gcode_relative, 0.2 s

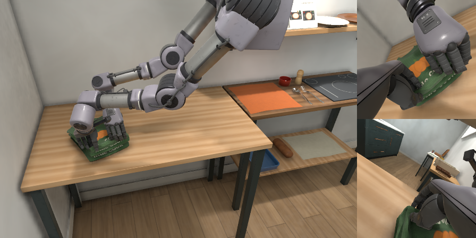R 459 -26 68, -16 3 -99, -34 94 8, 13, tips 15 33 124, 22 60 126, 5 63 126, -12 62 123, -32 65 111. L 553 58 69, -14 1 -99, -55 83 8, 13, tips 15 -34 124, 22 -61 127, 5 -63 126, -12 -63 123, -32 -65 111. Base. Camera 195 895 756, 2 -84 -55, -100 -3 1

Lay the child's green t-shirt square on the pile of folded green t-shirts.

T1 G91 G1 X-1.5 Y1.9 Z0.7 A0.5 B0.5 C-0.5 S48.1
T1 M100 (thumb) 0.1 -6.0 -0.5
T1 M100 (index) 0.2 4.9 -0.6
T1 M100 (middle) 0.0 3.2 -1.2
T1 M100 (ring) -0.2 -0.5 -2.0
T1 M100 (little) 0.8 -4.5 0.1
T2 G91 G1 X-1.7 Y2.3 Z0.9 A0.9 B0.4 C0.0 S47.4
T2 M100 (thumb) 1.0 5.5 -1.1
T2 M100 (index) 0.7 -4.6 -0.5
T2 M100 (middle) 0.0 -1.4 -2.6
T2 M100 (ring) -0.2 2.0 -1.3
T2 M100 (little) -0.1 2.2 -0.3
